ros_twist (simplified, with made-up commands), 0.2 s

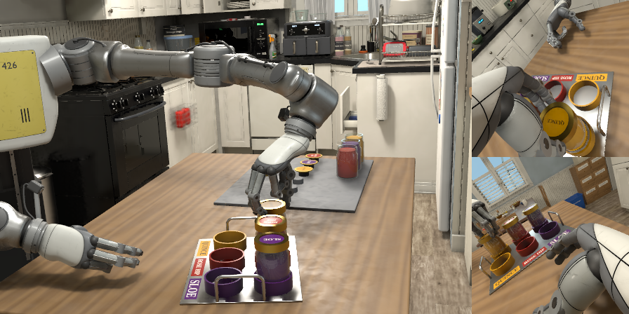R 624 99 44, -12 88 -47, 99 14 0, 76, tips 11 5 134, 26 97 135, 7 97 135, -11 44 71. L 732 387 98, -3 0 -100, -11 99 0, 52, tips 13 -16 134, 26 -85 135, 7 -84 135, -11 -47 60. Base. Camera 1614 -246 484, -82 51 -25, 54 84 -6

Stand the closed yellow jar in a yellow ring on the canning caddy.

right_twist: {linear: {x: 0.000, y: 0.000, z: 0.000}, angular: {x: 0.00, y: 0.00, z: 0.00}}
right_gripper: {position: 0.076}
right_thumb: {thumb_x: 0.000, thumb_y: 0.000, thumb_z: 0.000}
right_index: {index_x: 0.000, index_y: 0.000, index_z: 0.000}
right_middle: {middle_x: 0.000, middle_y: 0.000, middle_z: 0.000}
right_ring: {ring_x: 0.000, ring_y: 0.000, ring_z: 0.000}
left_twist: {linear: {x: 0.002, y: 0.003, z: -0.007}, angular: {x: 0.00, y: 0.00, z: 0.00}}
left_gripper: {position: 0.053}
left_thumb: {thumb_x: 0.000, thumb_y: 0.065, thumb_z: 0.010}
left_index: {index_x: 0.005, index_y: -0.040, index_z: 0.005}
left_middle: {middle_x: 0.000, middle_y: -0.030, middle_z: 0.005}
left_ring: {ring_x: 0.000, ring_y: 0.000, ring_z: 0.000}
cmd_vel: {linear: {x: 0.000, y: 0.000}, angular: {z: 0.00}}
